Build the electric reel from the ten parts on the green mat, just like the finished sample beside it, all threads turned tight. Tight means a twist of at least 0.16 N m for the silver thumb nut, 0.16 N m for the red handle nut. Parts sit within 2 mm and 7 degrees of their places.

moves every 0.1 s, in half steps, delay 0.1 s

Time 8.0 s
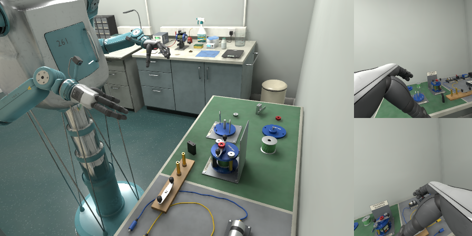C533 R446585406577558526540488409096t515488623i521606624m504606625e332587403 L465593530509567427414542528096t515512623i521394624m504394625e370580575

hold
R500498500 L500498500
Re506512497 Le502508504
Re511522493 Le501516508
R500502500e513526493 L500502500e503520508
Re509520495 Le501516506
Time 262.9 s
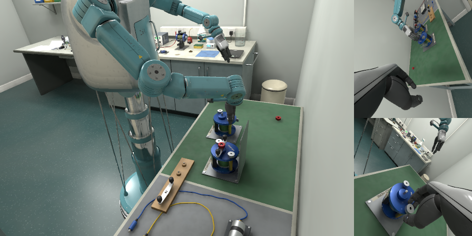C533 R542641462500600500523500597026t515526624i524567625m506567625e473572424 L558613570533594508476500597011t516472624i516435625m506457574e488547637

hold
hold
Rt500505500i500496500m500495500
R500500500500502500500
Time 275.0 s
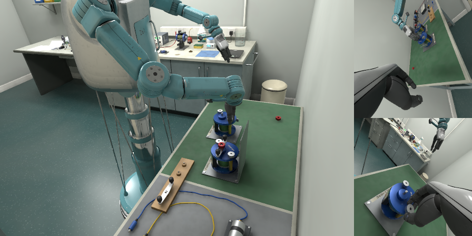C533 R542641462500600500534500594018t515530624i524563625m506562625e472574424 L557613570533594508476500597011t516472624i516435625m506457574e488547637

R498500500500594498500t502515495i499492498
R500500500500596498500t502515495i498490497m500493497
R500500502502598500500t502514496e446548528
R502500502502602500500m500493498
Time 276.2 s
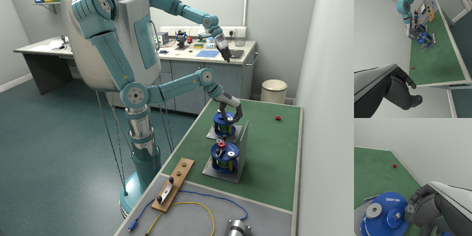C533 R542641462501600500596499473015t515531624i524562625m506560625e451592439 L557613570533594508476500597011t516472624i516435625m506457574e488547637

R502498500500492500500t499500500i499500500m499500500
R502498500500462502500t500499500i500501500m500501500
R502500500500422502500t500499500i500502500m500502500
R500500500500398502500t500498500i500502500m500503500
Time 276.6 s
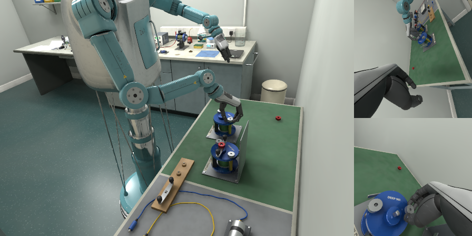C533 R542641463500600500600500493019t515528624i523563625m506561625e451591436 L557613570533594508476500597011t516472624i516435625m506457574e488547637

R500500500500394502500t500497500i500503500m500504500
R500500498500398500500
R500500498502402500500t500499500i500502500m500503500
R500500498502404502500m500503500
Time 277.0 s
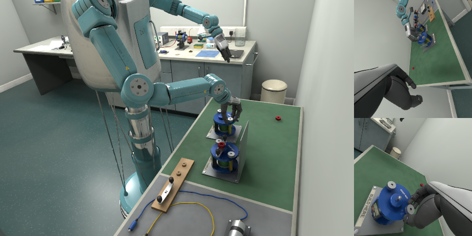C533 R542641462500600499578501562025t515526624i523566625m506565625e458580420 L557613570533594508476500597011t516472624i516435625m506457574e488547637

R502498498500404502500i500501500
R502498500502412500500i500501500
R500498502502444500500
R500498502
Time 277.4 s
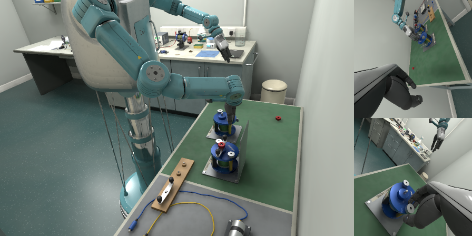C533 R542641462500600500525500597027t515526624i523567625m506568625e472573423 L557613570533594508476500597011t516472624i516435625m506457574e488547637

hold
R500500498500500500500
R500500500
hold
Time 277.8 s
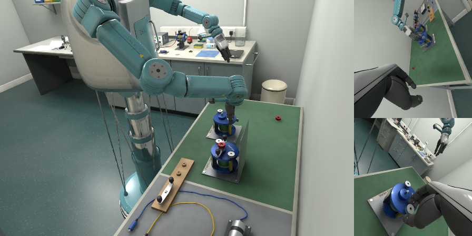C533 R542641462500600500521500598027t515526624i523567625m506568625e474572425 L557613570533594508476500597011t516472624i516435625m506457574e488547637

Rt500504500i500497500m501497500
Rt500505500i500495500m501496500
R500502500500502500500t500505500m500496500
R500502500500504500500t500504500i500495500m500495500
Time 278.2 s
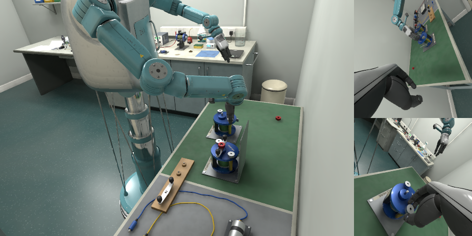C533 R542641462500600500521500598020t515529624i524564625m507565625e474572425 L557613570533594508476500597011t516472624i516435625m506457574e488547637

R500502498500506500500t501503499i500498499m500499499
R500502498500512500500t501509497i499496498m500497498
R500502500500524500500t502515495i499493497m499495497
R500502500500554500500t502515495i499492498m499494498
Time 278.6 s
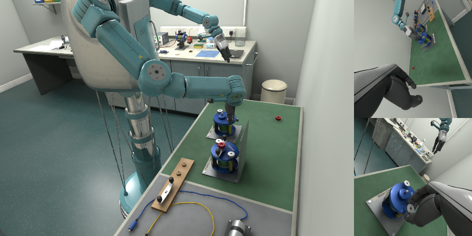C533 R542641462500600500528500596017t515531624i524563625m507563624e473572424 L557613570533594508476500597011t516472624i516435625m506457574e488547637

R500500502500582500500i499492498e437530471
R500500502500594500500e426546492
R500500500500596498500
R502500500500598498500e441554538
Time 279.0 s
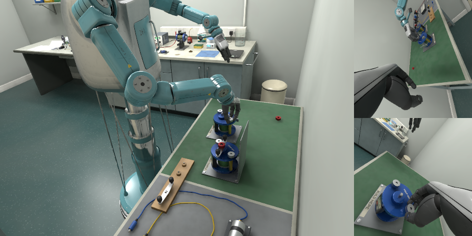C533 R542641462499600499576501565015t514532623i524563625m506562624e462578420 L557613570533594508476500597011t516472624i516435625m506457574e488547637

R502500500500602498500
R502500500500606498500
R502500500500604498500
R502500500498572500500
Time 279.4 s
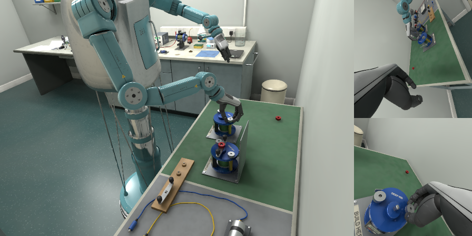C533 R542641462500600500600500496015t514532624i524562625m506561624e451590431 L557613570533594508476500597011t516472624i516435625m506457574e488547637

R502500498498532500500
hold
hold
R500500500500500500500
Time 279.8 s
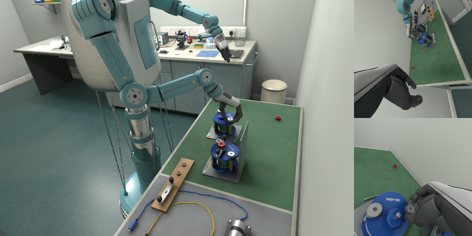C533 R542641462501600500596499473015t514531624i524562625m506561624e450593441 L557613570533594508476500597011t516472624i516435625m506457574e488547637

hold
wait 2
Rt503514496m500497499
R502500498500496500500t501507498i499496499m500498499
R504498498498484502500t500499500i500501500m500500499
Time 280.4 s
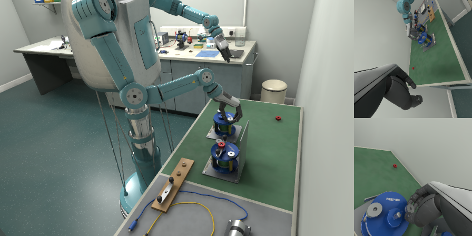C533 R542641462501600500596499474015t514532624i524563625m506561624e450593441 L557613570533594508476500597011t516472624i516435625m506457574e488547637

R504498498498450502500m500501500
R502500500500414500500t500499500i500502500m500502500
R500500500502394500500t500499500i500503500m500503501
R500500498502392502500m500503500
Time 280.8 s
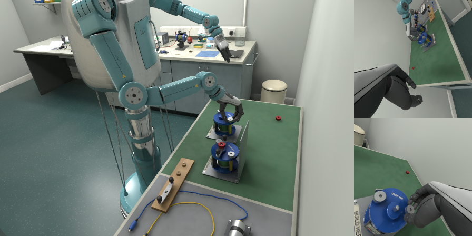C533 R542641463500600499598500517020t515529624i524564625m506563624e451590432 L557613570533594508476500597011t516472624i516435625m506457574e488547637

R500500498500396500500
R500500498500398500500i500501500
R500500498502400502500t500499500i500501500m500502501
R500498500502400502500i500501500
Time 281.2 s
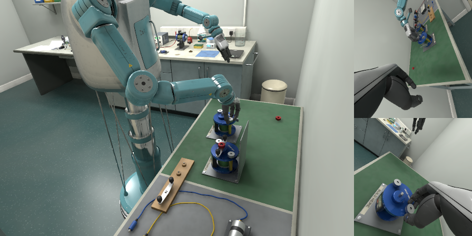C533 R542641462500600498560501580023t515528624i524566625m506565624e462578420 L557613570533594508476500597011t516472624i516435625m506457574e488547637

R500496502502426500500t500498500
R502496502502466498500m501501500
hold
R498500498500500500500
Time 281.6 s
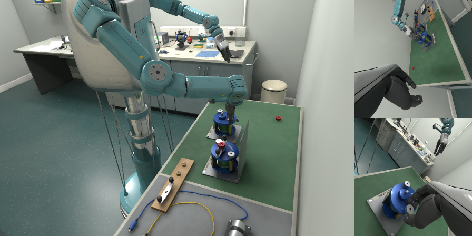C533 R542641463501600500521500598026t515526624i524567625m506567625e474573425 L557613570533594508476500597011t516472624i516435625m506457574e488547637

Rt501500500
Rt501504500i500496500m500496500
hold
R500502500500502500500i500496500m500496500
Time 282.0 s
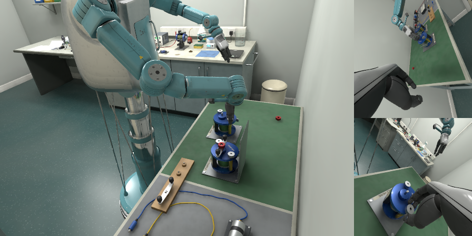C533 R542641462500600500521500598022t515528624i524565625m507565625e474573425 L557613570533594508476500597011t516472624i516435625m506457574e488547637

R500502500500504500500t500503500i500496500m500496500
R500502500500510500500t500499500i499500500m499500500
R500502498500516500500t500506498i499497499m500498499
R500502498500542500500t501513496i499495498m500495498
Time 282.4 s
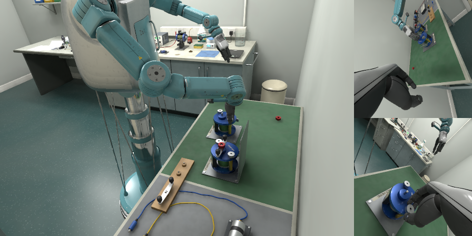C533 R542641462500600500526500596019t515529624i524563625m506563625e473573425 L557613570533594508476500597011t516472624i516435625m506457574e488547637

R500502500500574500500t501515496i499493498m500494498
R500500500500592500500t501510497i499495498m500496498
R500500500500596500500t501511497i499494498m499495498
R502502500500596500500t502513496i498492498m499494497e445544520
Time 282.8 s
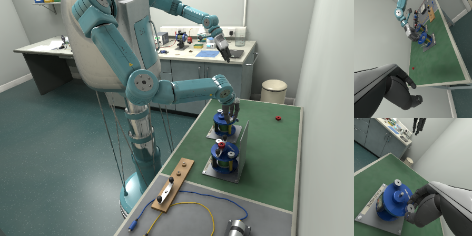C533 R542641462500600499572501570016t515532623i524563625m507563625e463577419 L557613570533594508476500597011t516472624i516435625m506457574e488547637

R502500500500600498500
R502500500500604498500t502514496m500494498
R502500498500606498500
R502500498500588500500
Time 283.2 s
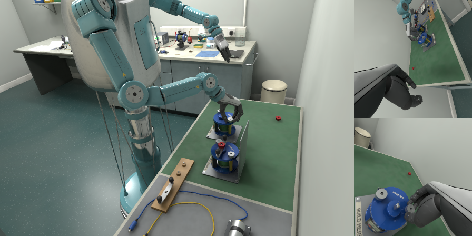C533 R542641463500600500600500504016t515531624i523562625m506561624e452588428 L557613570533594508476500597011t516472624i516435625m506457574e488547637

R502500498498548500500
hold
hold
hold
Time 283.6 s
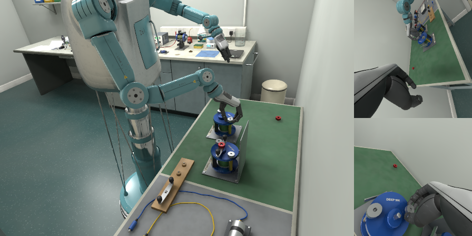C533 R542641462501600500596499474016t515531624i523562625m506561624e451592439 L557613570533594508476500597011t516472624i516435625m506457574e488547637

R500500500500500500500
hold
hold
hold
R500500500500500500500
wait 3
R502500498500496500500t501511497i499494499m500496499
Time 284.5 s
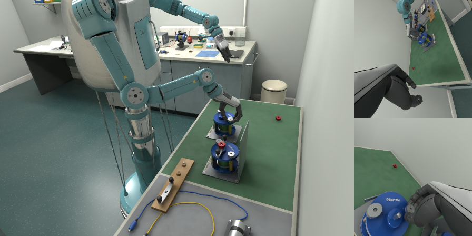C533 R542641463501600500596499473016t515531624i523562625m506561624e450593439 L557613570533594508476500597011t516472624i516435625m506457574e488547637

R502498498500486502500t500504499i500498499m500499499
R502498498500450502500t500499500i500501500m500501500
R502500500500412500500t500499500i500501500m500501500
R502500500500396500500t500499500i500502500m500502500
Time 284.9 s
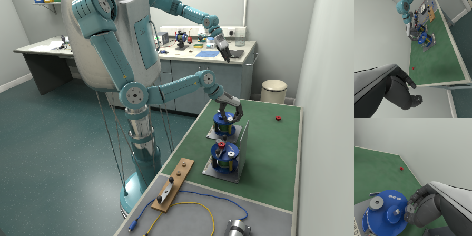C533 R542641463500600500600500498019t516529624i524563625m506562625e451591435 L557613570533594508476500597011t516472624i516435625m506457574e488547637

R500500498500396500500t500498500i500503500m500503500
R500500498500400500500m500503500
R500500498502404502500
R500498498502404502500i500502500m500502500
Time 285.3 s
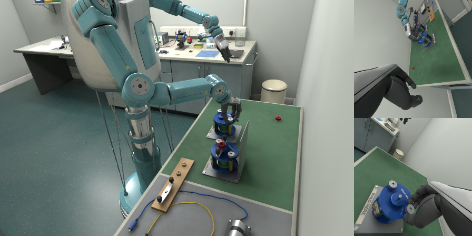C533 R542641462500600499575501566023t515527624i524566625m506565625e459580419 L557613570533594508476500597011t516472624i516435625m506457574e488547637

R500498498502402500500
R502498502502420500500
R502498504502456500500
hold
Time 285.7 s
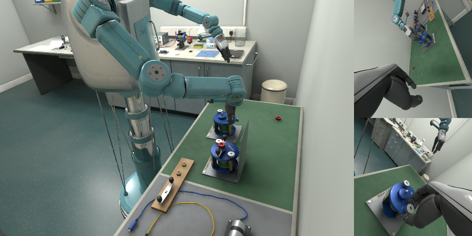C533 R542641462500600500523500597025t515527624i524568625m506567625e473572424 L557613570533594508476500597011t516472624i516435625m506457574e488547637

Rt500499500
Rm500501501
hold
Rt500502500i500498500m500499500
